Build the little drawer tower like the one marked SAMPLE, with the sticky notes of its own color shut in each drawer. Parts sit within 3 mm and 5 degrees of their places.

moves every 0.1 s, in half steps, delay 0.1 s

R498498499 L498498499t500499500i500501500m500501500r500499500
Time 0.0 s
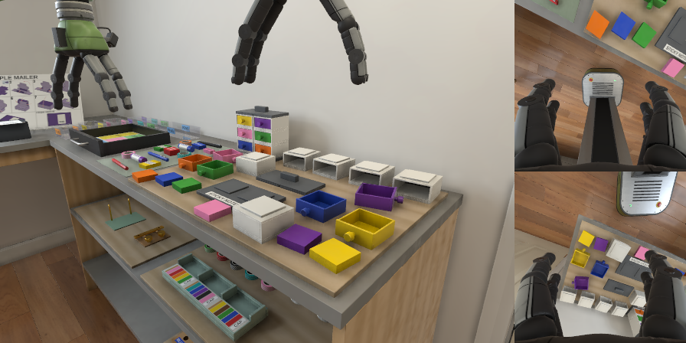C519 R515503351500600500408500538126t518426647i518574647m482574647r482426647e450466319 L419517409500600500592500462126t518574647i518426647m482426647r482574647e361470361

R498500499t500506500i500494500m500494500r500506500 L498500499t500494500i500506500m500506500r500494500
Rt500512500i500489500m500489500r500511500 L499502498t500488500i500512500m500512500r500488500
R497500497t500511500i500489500m500489500r500511500 Lt500489500i500512500m500512500r500488500
R497500497t500509499i500489499m500489499r500511499 Lt500491500i500511500m500511500r500489500
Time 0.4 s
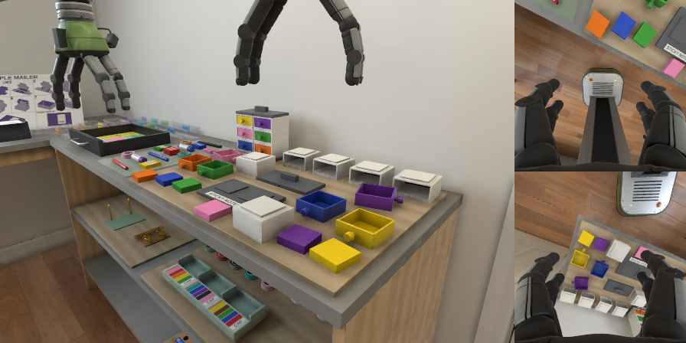C519 R515503351500600500408500538114t518435647i518565647m482565647r482435647e450466319 L420517409500600500592500462114t518565647i518435647m482435647r482565647e361470361

Rt500506500i500489500m500489500r500511500 Lt500494500i500511500m500511500r500489500
Rt500505500i500489500m500489500r500511500 Lt500495500i500511500m500511500r500489500
Rt500506500i500488500m500488500r500512500 Lt500495500i500511500m500511500r500489500
Rt500507500i500489500m500489500r500511500 Lt500493500i500511500m500511500r500489500
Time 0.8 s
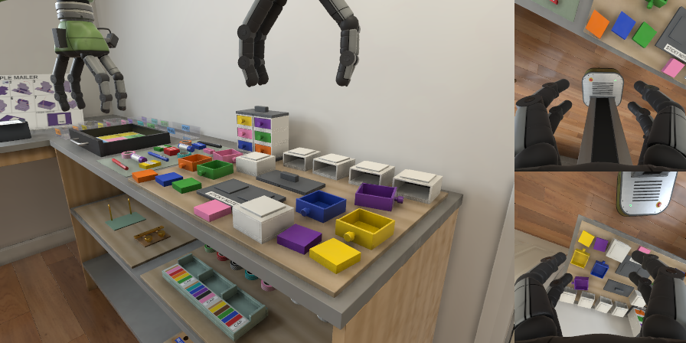C519 R515504351500600500408500538090t518444647i518551647m482551647r482449647e450467319 L420517409500600500592500462090t518556647i518450647m482450647r482550647e361470361

Rt500508500i500489500m500489500r500511500 Lt500492500i500511500m500511500r500489500
R497498497t500508500i500495500m500495500r500505500 L496498499t500491500i500505500m500505500r500495500
Rt500508500i500495500m500495500r500505500 Lt500491500i500505500m500505500r500495500
Rt500509500 Lt500491500
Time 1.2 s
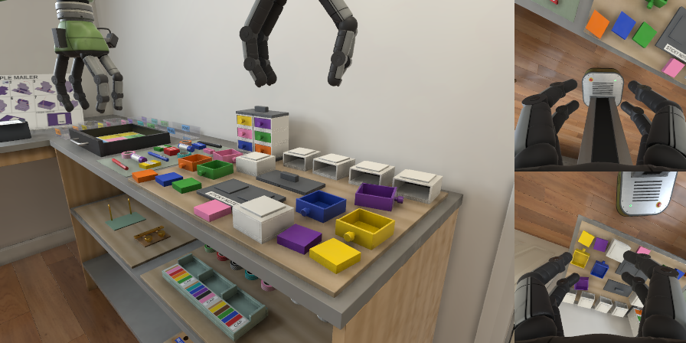C519 R515504351500600500408500538073t518453647i518542647m482542647r482458647e450466319 L419517409500600500592500462073t518547647i518458647m482458647r482542647e361470361

Rt500501500i500492499m500492499r500508499 L497500497t500499500i500508499m500508499r500492499
Rt500514498i500475495m500475495r500525495 Lt500487498i500524495m500524495r500476495
Rt500501500i500499500m500499500r500501500 Lt500498500i500503500m500503500r500497500 B500500499
Rt500502500i500507501m500507501r500493501 Li500493501m500493501r500507501 B503498490
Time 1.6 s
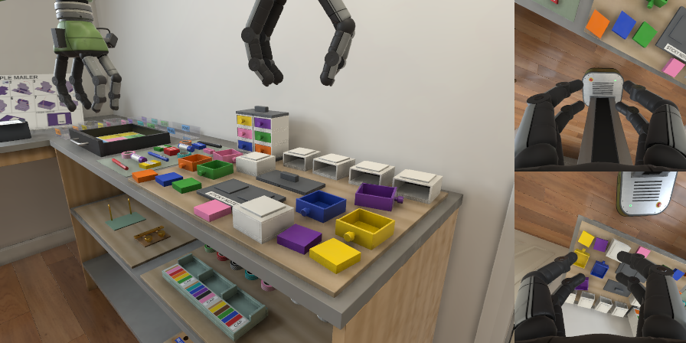C519 R515504351500600500408500538045t518465646i518526645m482526645r482474645e450466319 L419517409500600500592500462045t518535646i518474645m482474645r482526645e361470361

Li500487502m500487502r500513502 B508495475
Rt500499500 B513492459
B516490447
B519488438
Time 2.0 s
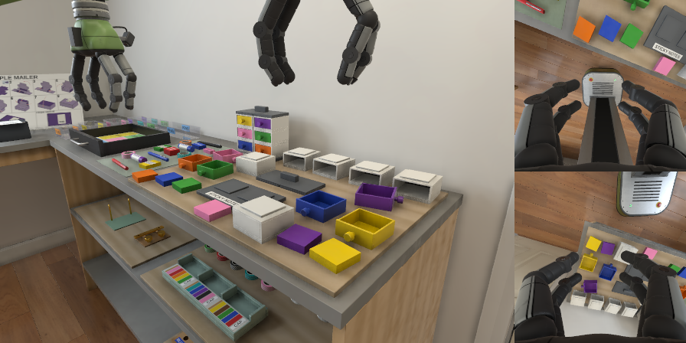C519 R521503342500600500411500546061t518461647i518539647m482539647r482461647e453466317 L430517408500600500589500453061t518539647i518462647m482462647r482538647e367470365

B520486433
B520486433
B519487437
B517489445
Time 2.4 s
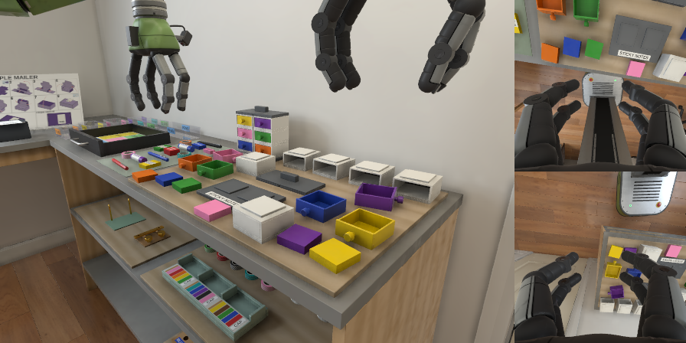C519 R533504321500600500423500563062t518461646i518539647m482539647r482461647e461466310 L458517404500600500577500437062t518539647i518462647m482462647r482538647e386470374

B513492456
R494496500 B508495471
B503498488
hold
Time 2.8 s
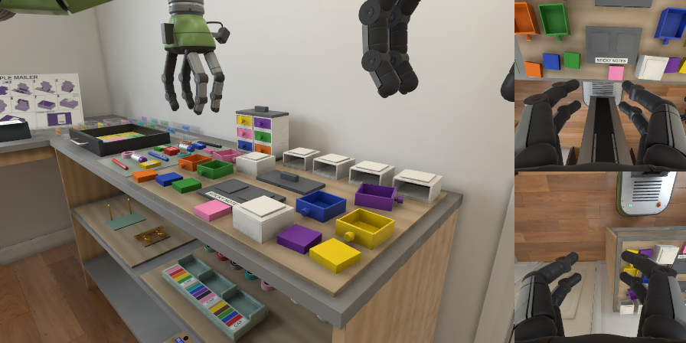C519 R538504307500600500430500572062t518461646i518539647m482539647r482461647e465466304 L473517398499600500569500428062t518539647i518462647m482462647r482538647e400470378

hold
hold
hold
hold
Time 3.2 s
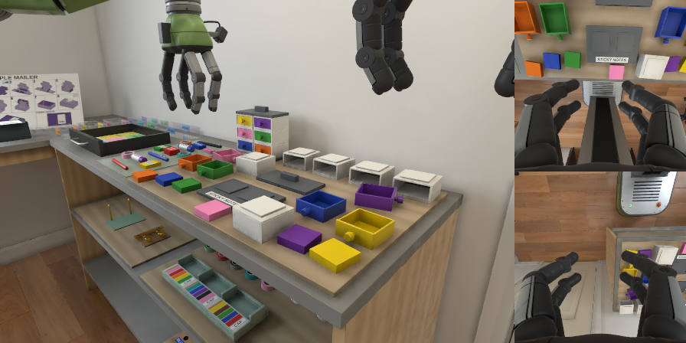C519 R537503308500600500430500572062t518461646i518539647m482539647r482461647e465466304 L472517399500600500570500428062t518539647i518462647m482462647r482538647e400470378

R500504500 L500502500
R498512499e500512500 L498512499e500512500
R496524499e500528500 L496526499e500528500
R496538499e500540500 L496540499e500540500
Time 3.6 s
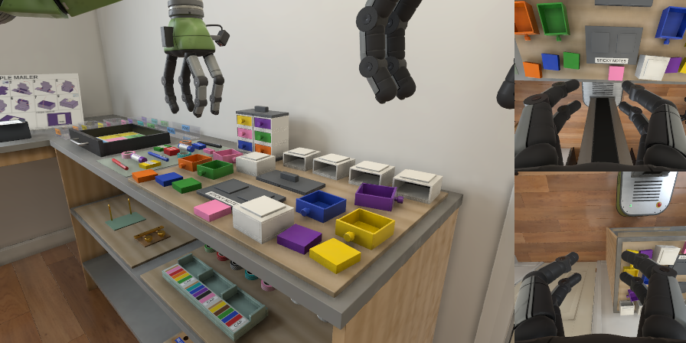C519 R538506308500600500430500572062t518461646i518539647m482539647r482461647e465468304 L472519399500600500570500428062t518539647i518462647m482462647r482538647e400471378

R496548499e500548500 L496550499e500546500
R498548499e500548500 L498550499e500546500
R500544500e500546500 L498544499e500546500
R498542499e500544500 L498542499e500544500
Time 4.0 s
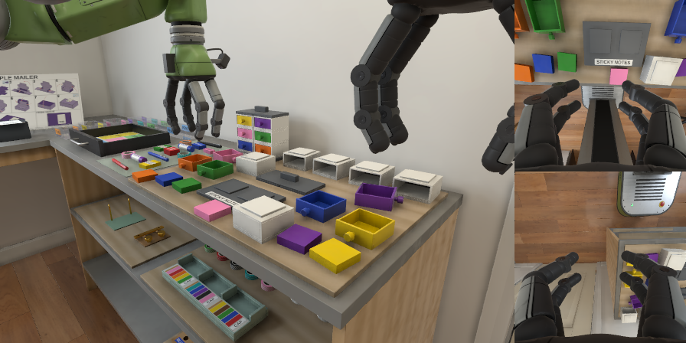C519 R537517308500600500430500572062t518461646i518539647m482539647r482461647e465480304 L472531399500600500570500428062t518539647i518462647m482462647r482538647e400483378

R498542499e500544500 L498542499e500544500
R498542499e500544500 L498542501e500544500
R496542499e500542500 L498542501e500544500
R496538499e500540500 L498538499e500542500
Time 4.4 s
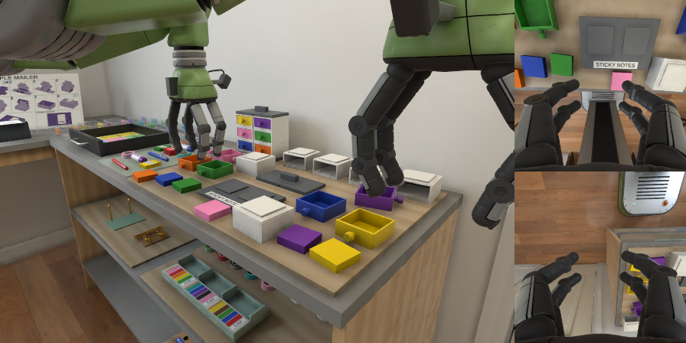C519 R537526308500600500430500572062t518461646i518539647m482539647r482461647e465487304 L472539399500600500570500428062t518539647i518462647m482462647r482538647e400490378

R498528499e502532501 L498528499e500536500
R498514499e502518501 L498514499e502522499
Le500508500
hold
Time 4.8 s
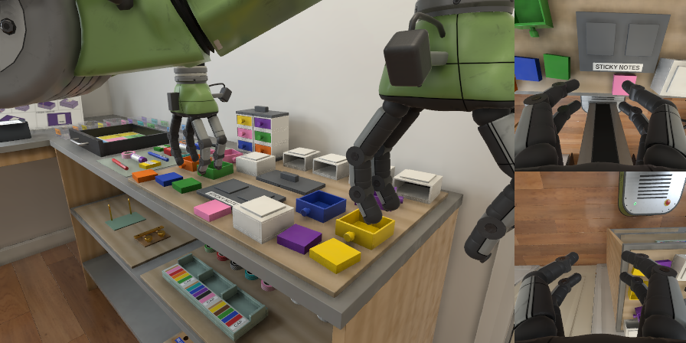C519 R537531308500600500430500572062t518461646i518539647m482539647r482461647e465494304 L472545399500600500570500428062t518539647i518462647m482462647r482538647e400498378

hold
hold
R496500505501496498500i500499500m500499500r500501500 L493500504499496502500
R495504511502490499500t500505499i500492499m500492499r500508499 L487500509498490501500
R490508520503480497500t500502500i500498500m500498500r500502500 L480502519495482503500
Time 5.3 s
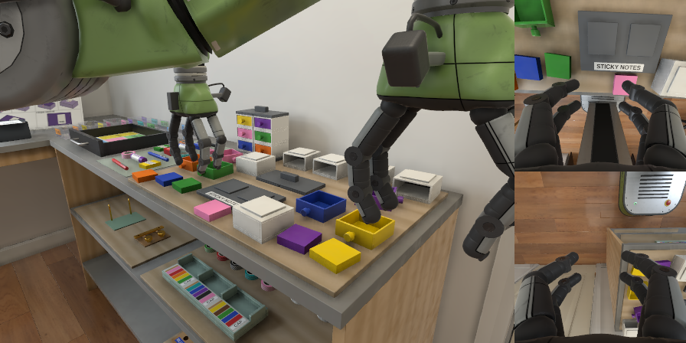C519 R537532309500600501428500569059t518462646i518537647m482537647r482463647e464495304 L471545400499600499572500431062t518539647i518462647m482462647r482538647e400498378

R486512527506472495500t500506499i500492499m500492499r500508499 L471502527494474505500
R484514533508468494500t500500501i500502500m500502500r500498500 L465502531492470506500
R483516535508466494500 L462504535491468508500
R483516535508464494500e480510498 L460504536491466508500e499500504
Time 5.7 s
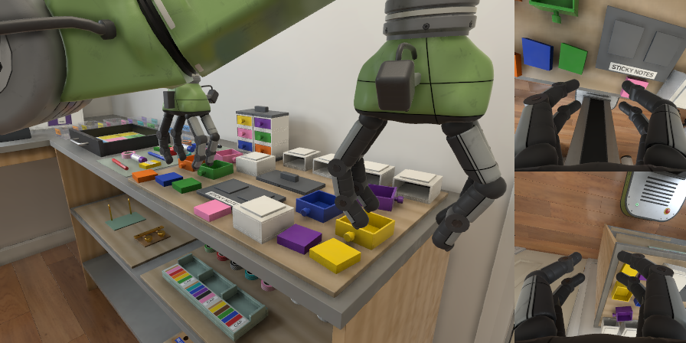C519 R534535316504600506414500551054t518465647i518535646m482535646r482465646e460499304 L464545406496600492585500448062t518539647i518462647m482462647r482538647e398497379

R485516535509464497500t500499500e482506499 L462504535490466505500e493498504
R485516535509464497500e486508498 L462504535491466503500
R485516535509464497500e488510498 L462504535491466503500
R483518535511466499500e490510499 L462502535491468503500e494492507
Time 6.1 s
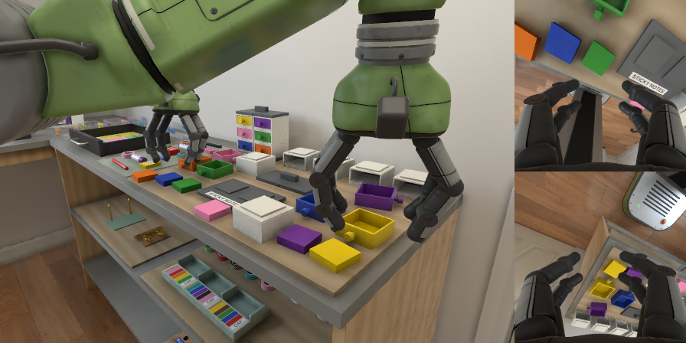C519 R532538323504599512404500528056t518464647i518536646m482536646r482464646e458500304 L457546413496599485595499469062t518539647i518462647m482462647r482538647e397497380

R485516535511466499500 L462504535491468503500e496486507
R486516533509464498500 L462506535489466503500e496492507
R486516533509464498500 L460508534489466501500e496498507
R485514535511466499500 L460508534489468501500
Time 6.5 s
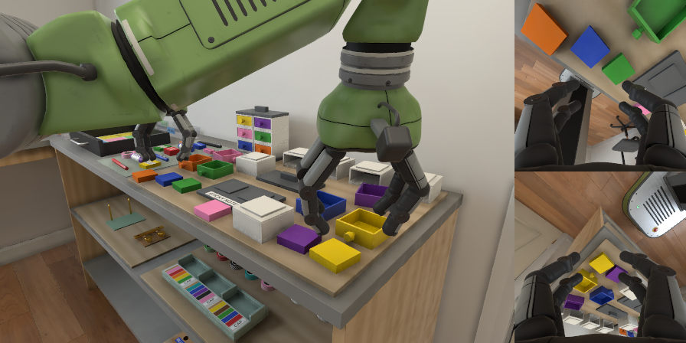C519 R529542331500598520400500501057t518464647i518536646m482536646r482464646e456503303 L449547420499597475600500494062t518539647i518462647m482462647r482538647e396495381

R485516535510466501500 L462510535489468501500
R485516535510464503500 L462510535490466499500
R488516534510464503500 L461512532490466499500
R488516534510466503500 L461512532490468499500
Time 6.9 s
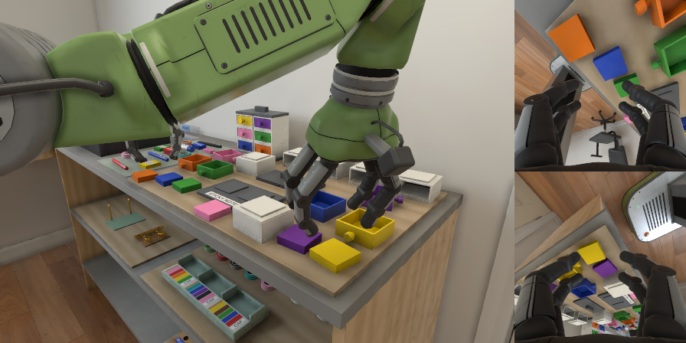C519 R525546339493596526403500474057t518464647i518536646m482536646r482464646e458505304 L441549428507594468598500520062t518539647i518462647m482462647r482538647e395496384

R485516535510466503500 L462510535490468497500
R486516533510464503500 L460510534493468496500
R488516534509464505500 L461510532493468496500
R488516534509466505500 L466510529493470496500
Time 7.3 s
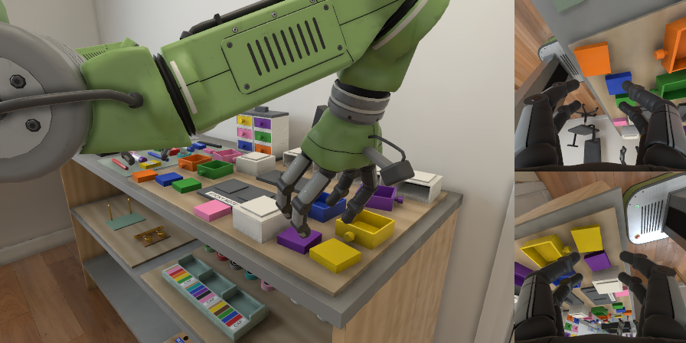C519 R522550348481594529416500446057t518464647i518536646m482536646r482464646e463506305 L432552436520591464589499546062t518539647i518462647m482462647r482538647e394498387

R488516534509466505500 L472508523492476498500
R488514532507470506500 L479506515494484498500
R490512526505474506500 L487502509499490498500
R493508517505482504500
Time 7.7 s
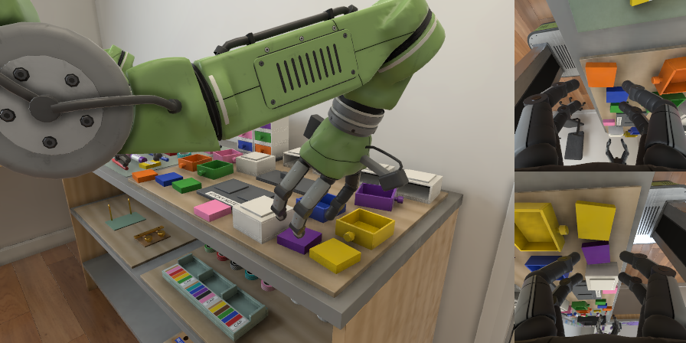C519 R520553355471592528429499430057t518464647i518536646m482536646r482464646e467506307 L428554440526589463582500558062t518539647i518462647m482462647r482538647e393499389

R495504509504488501500 L498500499500498500500
hold
R498500499
hold
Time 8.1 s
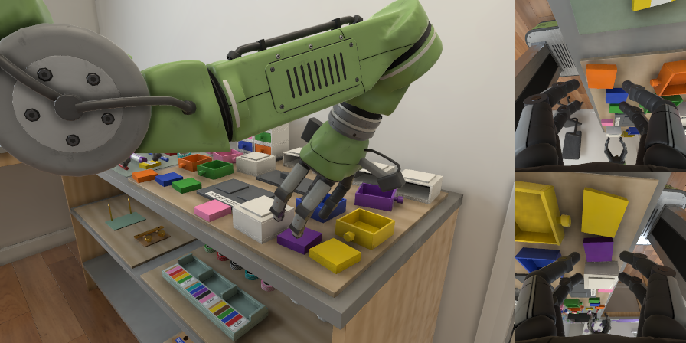C519 R519554357468591528434500425057t518464647i518536646m482536646r482464646e469506309 L428554441527589463581500559062t518539647i518462647m482462647r482538647e393500389

hold
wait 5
L498506499
L500516500
L500524500501502502500
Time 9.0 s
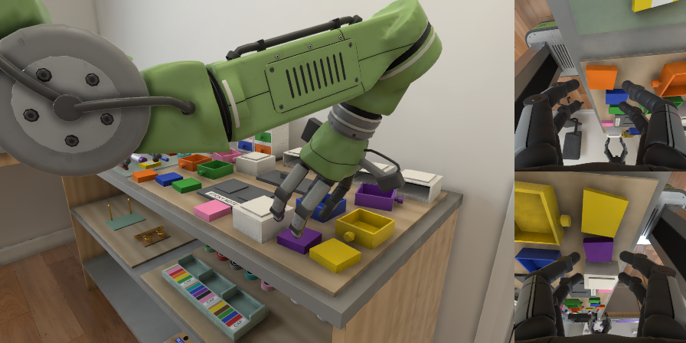C519 R519554357468591528434500425057t518464647i518536646m482536646r482464646e469506309 L428556441527589463581500559062t518539647i518462647m482462647r482538647e393501389

L499530502t500497500i500503500m500503500r500497500
L498526499t500495500i500505500m500505500r500495500
L498516499t500495500
Lt500495500i500505500m500505500r500495500
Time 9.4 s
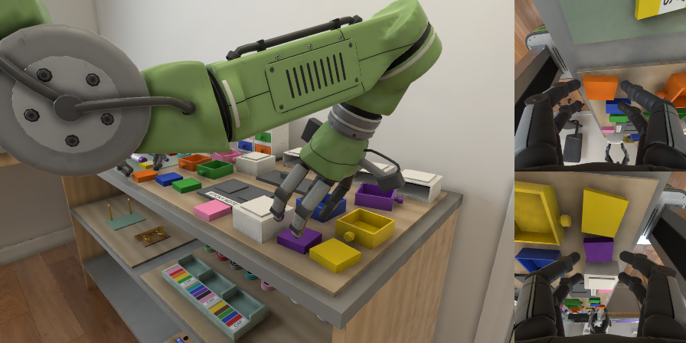C519 R519554357468591528434500425057t518464647i518536646m482536646r482464646e469506309 L428561441526589463581501558054t518535647i518465647m482465647r482535647e393503390

L499502498t500495500i500505500m500505500r500495500
Lt500497499
Lt500495499i500507499m500507499r500493499
hold
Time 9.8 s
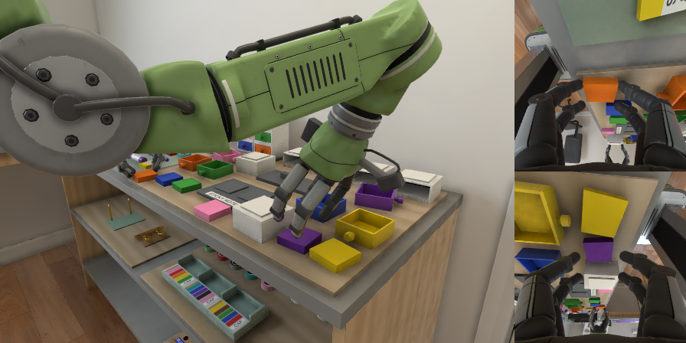C519 R519554357468591528434500425057t518464647i518536646m482536646r482464646e469506309 L428561441526589463581500558048t518532647i518468647m482470646r482530646e393503389

L500496500t500494499i500508499m500506499r500494499
L500484500t500493499i500508499
L505472504502498501500
L521462515509494505500t500494499
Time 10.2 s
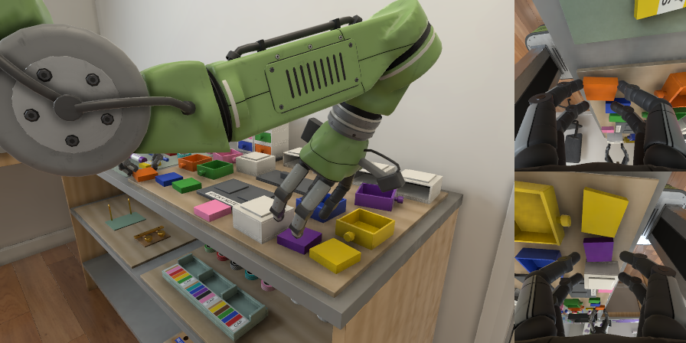C519 R519554357468591528434500425057t518464647i518536646m482536646r482464646e469506309 L428559441526589464581500558047t518531647i518468647m482476646r482524646e393502389

L537456528515492511500t500496499i500507499m500499500r500501500
L555458540520490517500t500497499i500505499m500497500r500503500
L567462547523486520500
L572468553525484520500t500497500i500504500m500497501r500503501
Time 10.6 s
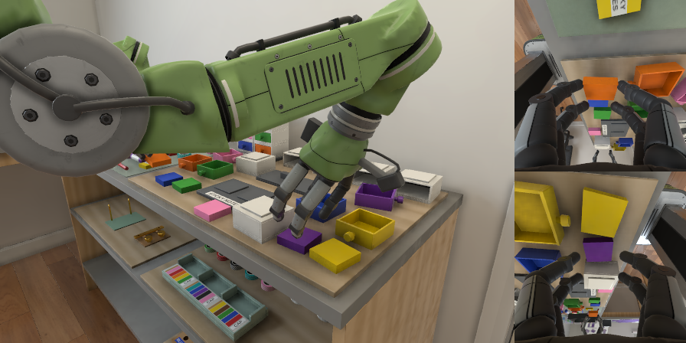C519 R519554357468591528434500425057t518464647i518536646m482536646r482464646e469506309 L440550450517596479576501565048t518531647i518468647m482474646r482526646e398501394

L572474553525484520500t500495499i500507498m500501500r500499500
L565484547521486519500t500494499i500509498m500503499r500497499
L553490539518490516500i500510498m500504499r500496499
L536494526514492510500t500494499i500509499
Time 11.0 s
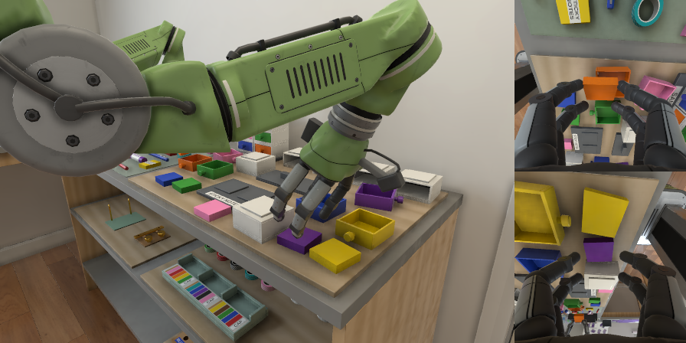C519 R519554357468591528434500425057t518464647i518536646m482536646r482464646e469506309 L454547462503600496569501572047t518531647i518468647m482475645r482525645e408498402

R499498498 L523496515508494507500i500508499m500501500r500499500
L508498507505498504500t500495499i500507499m500499501r500501501
Lt500496499i500506499m500498501r500502501
Li500505499m500497501r500503501
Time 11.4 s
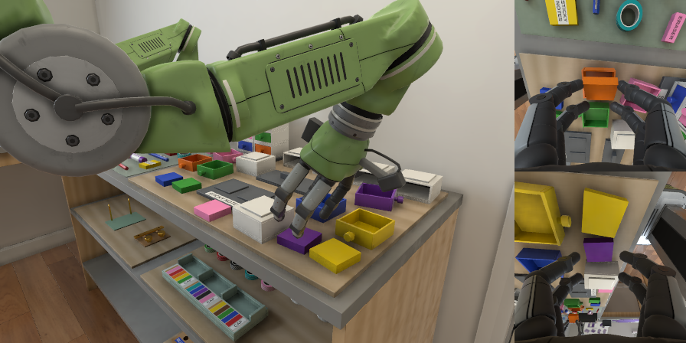C519 R519554357468591528434500425057t518464647i518536646m482536646r482464646e469506308 L457546464500600500567500574047t518531647i518468647m482476646r482524646e411498404

Lt500497499m500497500r500503500
Lt500497500i500504499
Li500505499m500499500r500501500
Lt500494499i500508498m500503499r500497499
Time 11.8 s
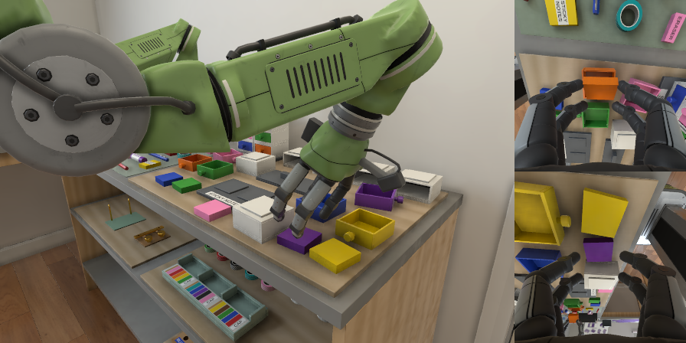C519 R519554357468591528434500425057t518464647i518536646m482536646r482464646e469506308 L457546464500600500567500574048t518532647i518468647m482473646r482527646e411498403

Li500509498m500504499r500496499
L499500498t500493498
L500512492t500494499
L504526487i500507499m500500501r500500501
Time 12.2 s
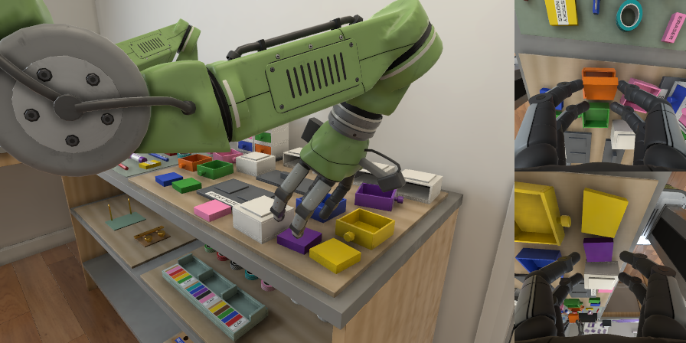C519 R519554357468591528434500425057t518464647i518536646m482536646r482464646e469506308 L457547463500600500567500574047t518531647i518469646m482476645r482524645e411498403

L506536487t500495499m500499501r500501501
L507538490t500497499i500505499
L507532492t500499500i500502500m500500499r500500499
L504522495t500501500i500499500
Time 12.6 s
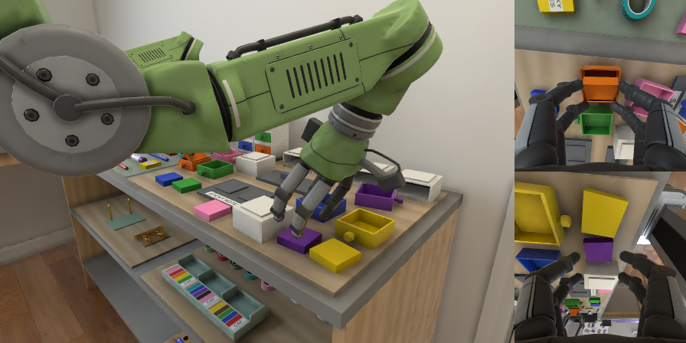C519 R519554357468591528434500425057t518464647i518536646m482536646r482464646e469506308 L458555461500600500567500574048t518532647i518468647m482475646r482525646e411501402

Lt500501500m500499499r500501499
L499500498t500502500i500498500m500498500r500502500
Lt500502500i500498500m500497500r500503500
Lt500505500i500495500m500492501r500508501
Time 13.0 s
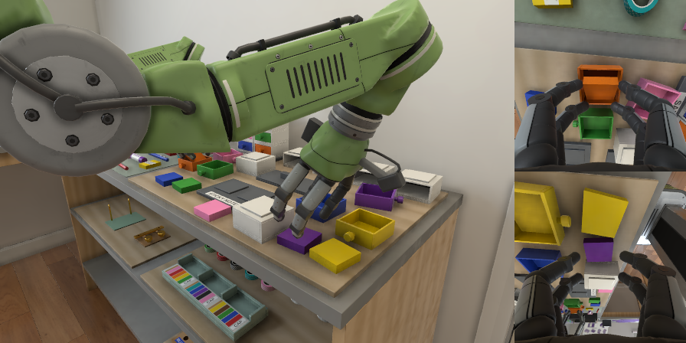C519 R519554357468591528434500425057t518464647i518536646m482536646r482464646e469506308 L459557461500600500567500574051t518534647i518467647m482475645r482525645e411502401

Lt500503500i500496500m500491501r500509501
Li500498500m500492501r500508501
Lm500495501r500505501
hold
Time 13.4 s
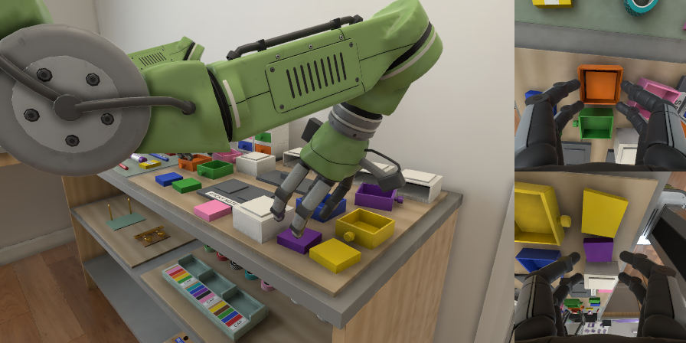C519 R519554357468591528434500425057t518464647i518536646m482536646r482464646e469506308 L459557461500600500567500574058t518537647i518463647m482466646r482534646e411502401

hold
R500506500 L499488498500498500500m500499500r500501500
R499516502 L500478494500496500500t500502500i500498500m500497500r500503500
R499526502 L503480482499490498500
R500530500500498500500t500503500i500498500m500498500r500502500 L505486468495484494500
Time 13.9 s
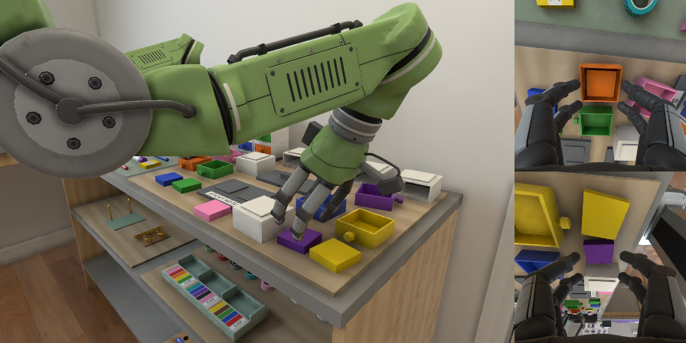C519 R519556357468591528434500425057t518464647i518536646m482536646r482464646e469508309 L459554460500600500565500576059t518538647i518463647m482463647r482537647e410502400

R500524500t500505500i500495500m500495500r500505500 L509488455494476492500
R498516499t500505500 L511492443494470492500m500499500r500501500
Rt500505500i500495500m500495500r500505500 L512492439494466492500
R498500499t500502500i500498500m500498500r500502500 L512490441494466492500
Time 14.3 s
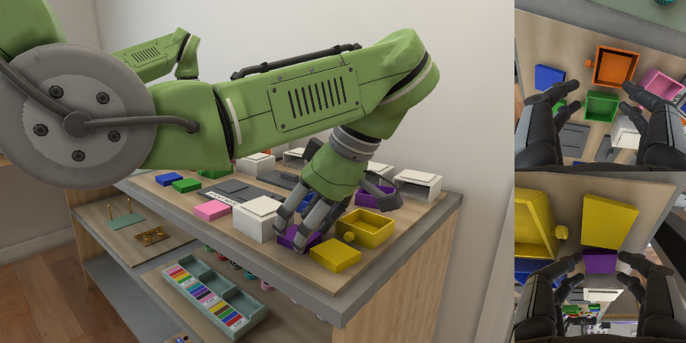C519 R519561357468591527435500424050t518467647i518533646m482533646r482467646e469509309 L461552451505600497552499585061t518539647i518461647m482462647r482538647e408503396

Rt500505499i500494499m500494499r500506499 L512492441495466490500
Ri500493499 L512494439495466488500
Rt500506499i500491499m500494499r500506499 L512494439497468489500
L514496439497468491500
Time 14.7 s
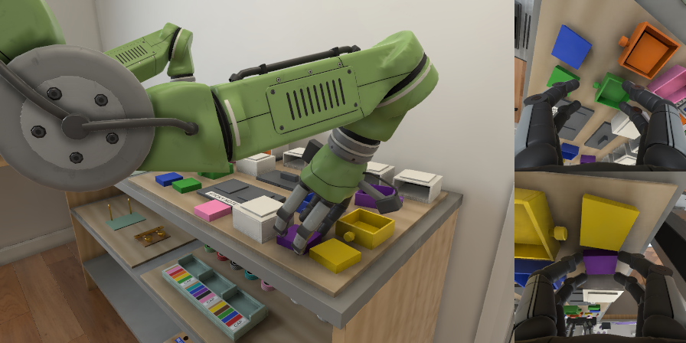C519 R519562357468591527435500424047t518469647i518532646m482527645r482473645e469509309 L465550436515599497525499597062t518539647i518461647m482461647r482539647e401508386

R498486499t500506499 L512500439497466491500
R498470499 L512502441497466489500
R498450499 L512502439500466487500
R500438500500502500500t500505499i500493499m500501500r500499500 L512502439500466487500
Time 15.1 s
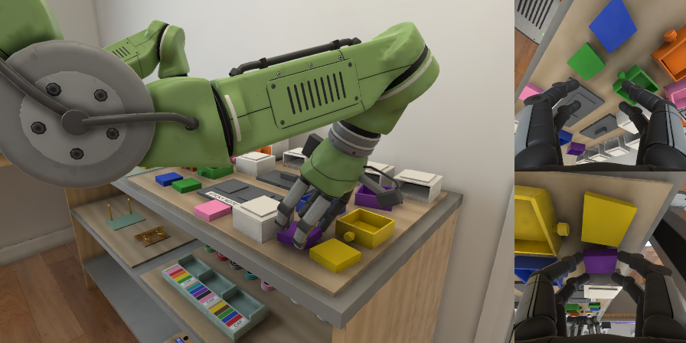C519 R519557357468591527435500424047t518469647i518532647m482525645r482475645e469507309 L468550423523597500500500600062t518539647i518461647m482461647r482539647e394512378

R507442506498508499500t500504499i500494499 L512502439499466489500
R513454512497514497500m500502501r500498501 L512504439501466490500
R521472521495522494500 L514506439502466488500
R530486526493528494500t500505499i500493499m500500501r500500501 L515508438502468488500
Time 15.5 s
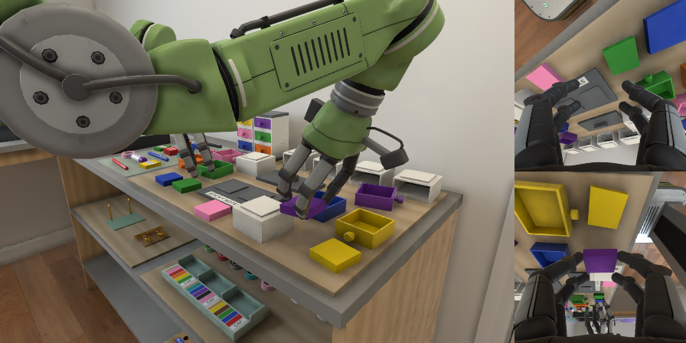C519 R521547359471592528431500428047t518469647i518532647m482526645r482474645e470503309 L471551412528596508477499597062t518539647i518461647m482461647r482539647e388513374

R533490529493532494500t500506499i500492499m500498500r500502500 L513510437503468489500
R533490531492534493500 L512510439503466489500
R533490531492536493500t500505499i500493499m500500499r500500499 L512512439503466489500
R533490531492534493500t500504499i500494499m500502500r500498500 L512512439503466490500
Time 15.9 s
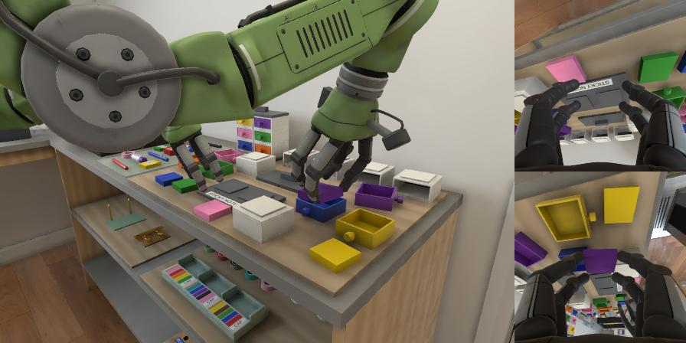C519 R528544365482594528416500446047t518469647i518532647m482525646r482475646e474503312 L475553399533593518454499589062t518539647i518461647m482461647r482539647e381514373

R533492531491534495500t500503499i500495499m500503500r500497500 L512510445505470491500
R533494531490534497500i500496499 L509510455504476493500
R533496531489534497500t500505499i500493499m500499500r500501500 L505506468502482494500
R534498531489534495500t500506499i500492498m500497499r500503499 L502502480501490498500
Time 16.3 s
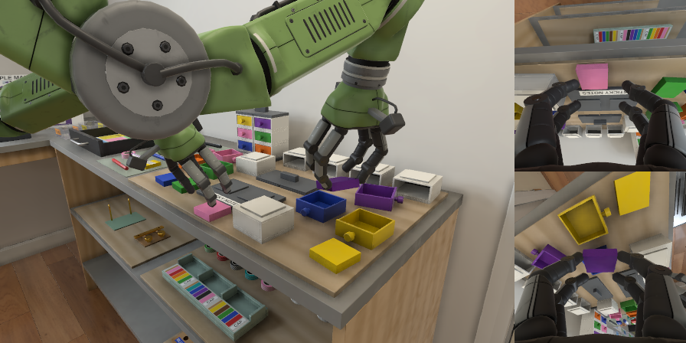C519 R537543373493597524404499473047t518469646i518532647m482527646r482473646e480501318 L478556386534589530434500575062t518539647i518461647m482461647r482539647e382515376

R532498533491534495500i500491498 L501500490500496500500
R532500533490534497500 L499500498
R533500531490534499500m500499500r500501500
R534500531490536499500
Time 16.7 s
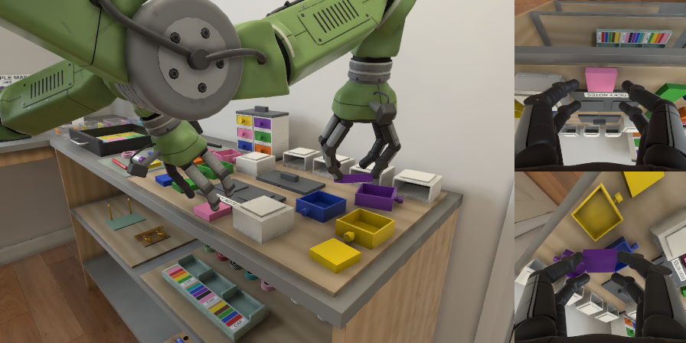C519 R546543380500599516400500499047t518469647i518532646m482525645r482475645e486498326 L478556385533589532431500573062t518539647i518461647m482461647r482539647e383515376

R534502531489536501500
R534502531489534501500
R534504531489532501500
R534506531491534502500
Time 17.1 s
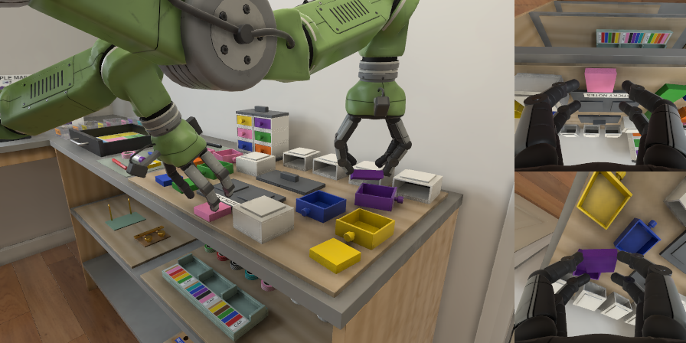C519 R554545387502600507403500525047t518469647i518532646m482524645r482476645e495492335 L478556385533589532431500573062t518539647i518461647m482461647r482539647e383515376

R529506528491530502500i500493499m500501500r500499500
R524504524493524502500t500505499
R516502515496518501500
R508500509498512499500
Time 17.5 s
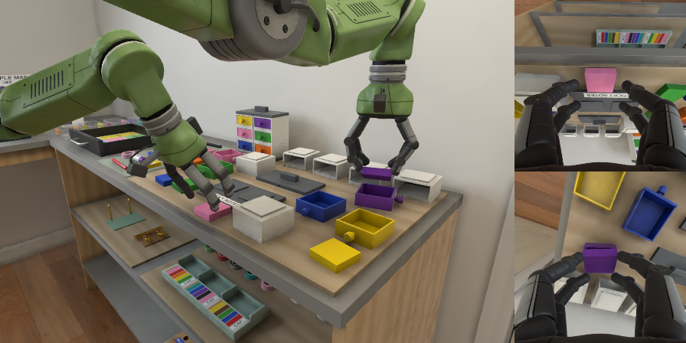C519 R560546392500600501410500544047t518469647i518532646m482525645r482475645e501487341 L478556385533589531431500573062t518539647i518461647m482461647r482539647e383515376

Rt500506499i500492498m500499500r500501500
R500496500
hold
Ri500492499
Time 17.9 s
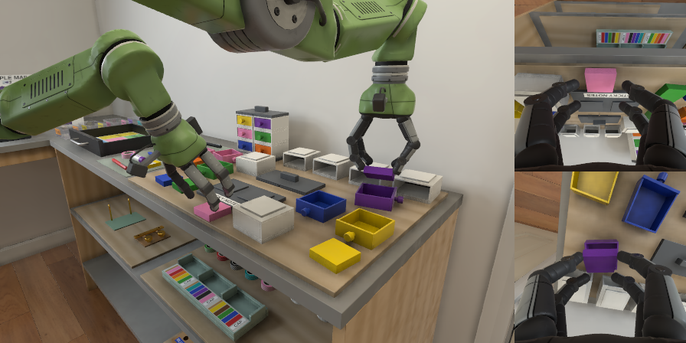C519 R561546393500600500412500548047t518469647i518532646m482524645r482476645e503485343 L478556385533589531431500573062t518539647i518461647m482461647r482539647e383515376

hold
hold
R498512506t500505500i500493499m500502501r500498501
R498528512t500504500
R500538513i500494499
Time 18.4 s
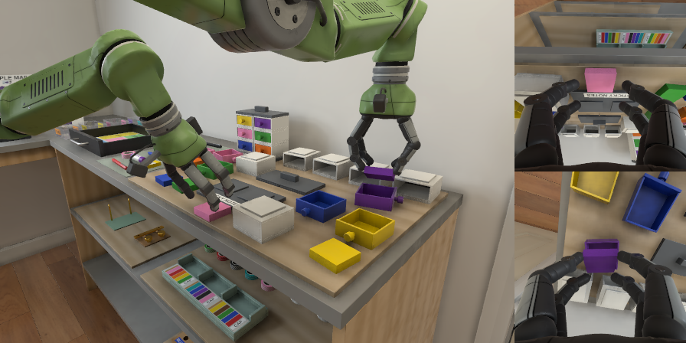C519 R561548394500600500412500548047t518469647i518532647m482525646r482475646e503485344 L478556385533589531431500573062t518539647i518461647m482461647r482539647e383515376

R503540511500498500500t500503499i500496499m500501500r500499500
R503530509t500501500i500499500
R501518504500500500500t500499500i500501500m500500499r500500499
R499508502i500501500m500501500r500499500
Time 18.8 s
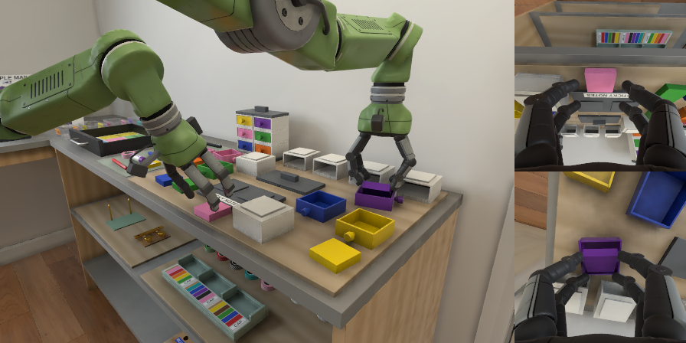C519 R562556397500600500412500548048t518469647i518533647m482526646r482474646e505485346 L478556385533589531431500573062t518539647i518461647m482461647r482539647e383515376

Rt500498500i500502500m500502500r500498500
Rt500497500i500502500m500503500r500497500
Rt500495500i500505500m500508501r500492501
Ri500504500m500508501r500492501
